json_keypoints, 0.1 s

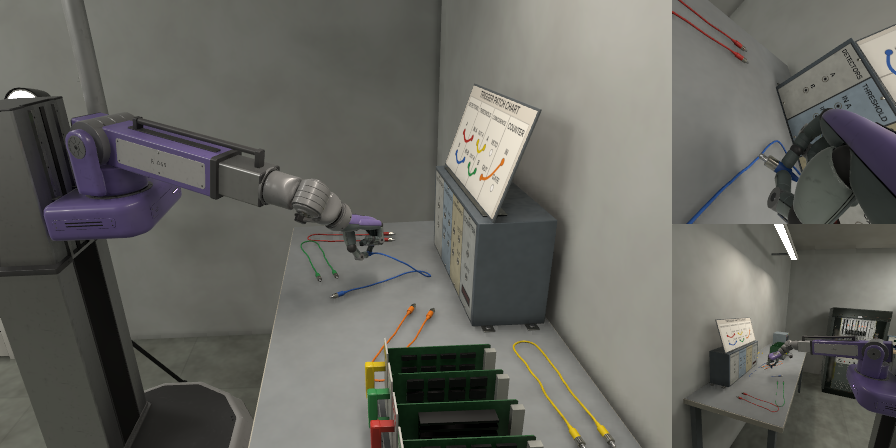R 682 -156 84, 29 -7 -95, 68 71 15, 0, tips 18 38 104, 19 56 103, 7 33 70, -8 29 64, -17 31 57. Base. Camera 628 -1193 589, -2 93 -37, 100 0 -5
{"arm": {"points": [647.1, -147.2, 198.6, 674.8, -163.3, 82.5, 688.4, -149.0, 85.5], "thumb": [17.7, 38.2, 104.1], "index": [19.3, 56.0, 102.9], "middle": [6.8, 32.8, 70.2], "ring": [-8.2, 28.5, 64.2], "little": [-17.3, 30.9, 56.6]}, "base": [0.0, 0.0, 0.000]}

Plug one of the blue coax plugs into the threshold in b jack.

{"arm": {"points": [651.1, -134.7, 202.4, 681.8, -149.3, 86.9, 698.7, -138.9, 91.8], "thumb": [21.1, 60.8, 84.9], "index": [24.6, 35.4, 86.5], "middle": [6.8, 33.0, 70.2], "ring": [-8.6, 28.7, 62.5], "little": [-16.6, 30.9, 57.4]}, "base": [-0.1, -0.1, 0.000]}
